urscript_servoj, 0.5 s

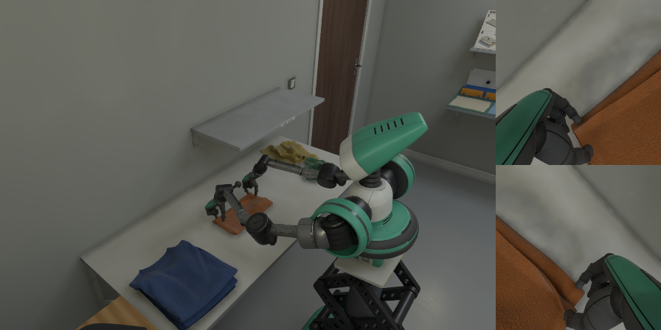R joints 66 4 -32 39 24 -67 9, 692 -125 37, -17 -3 -98, 98 13 -18, 21, tips 15 22 124, 15 72 125, 6 44 72, -10 40 66, -22 40 59. L joints 73 16 -64 46 50 -63 25, 684 134 39, -17 1 -98, -98 6 17, 21, tips 15 -22 124, 15 -72 125, 6 -43 72, -10 -40 64, -21 -39 59. Torso joints 261. Base. Camera -296 1049 1170, 55 -64 -53, -77 -64 -2
servoj([1.1501, 0.0652, -0.5554, 0.6773, 0.4226, -1.1675, 0.1602]) # right
rq_move(200) # right
set_thumb([0.015, 0.022, 0.124]) # right
set_index([0.015, 0.072, 0.125]) # right
set_middle([0.006, 0.044, 0.072]) # right
set_ring([-0.010, 0.040, 0.066]) # right
set_little([-0.022, 0.040, 0.059]) # right
servoj([1.2686, 0.2726, -1.1133, 0.8071, 0.8664, -1.0961, 0.4394]) # left
rq_move(199) # left
set_thumb([0.015, -0.022, 0.124]) # left
set_index([0.015, -0.072, 0.125]) # left
set_middle([0.006, -0.043, 0.072]) # left
set_ring([-0.010, -0.040, 0.064]) # left
set_little([-0.021, -0.039, 0.059]) # left
set_torso([0.261])
set_base([0.000, 0.000, 0.0000])

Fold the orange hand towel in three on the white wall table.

servoj([1.1580, 0.0591, -0.5542, 0.6571, 0.4193, -1.1393, 0.1569]) # right
rq_move(212) # right
set_index([0.015, 0.071, 0.125]) # right
set_middle([0.006, 0.044, 0.075]) # right
set_ring([-0.010, 0.040, 0.067]) # right
set_little([-0.022, 0.039, 0.060]) # right
servoj([1.2647, 0.2753, -1.1157, 0.8144, 0.8470, -1.0699, 0.4511]) # left
set_middle([0.006, -0.043, 0.074]) # left
set_ring([-0.010, -0.040, 0.065]) # left
set_base([0.000, 0.000, -0.0001])
